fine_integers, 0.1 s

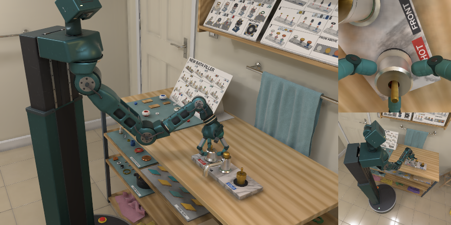R 514 284 53, 0 0 -100, -100 -5 0, 50, tips 0 -35 139, 29 17 138, -28 16 137. Base. Camera 1005 -1016 899, -43 79 -42, 87 48 1
51445,28416,5280,-22708,21651,-7,5035,0,-3474,13853,2880,1663,13757,-2808,1621,13715,0,0,0

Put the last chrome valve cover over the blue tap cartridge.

51444,28421,5477,-22711,21652,-6,5228,0,-3484,13856,3019,1728,13912,-2946,1685,13870,-1,-2,2
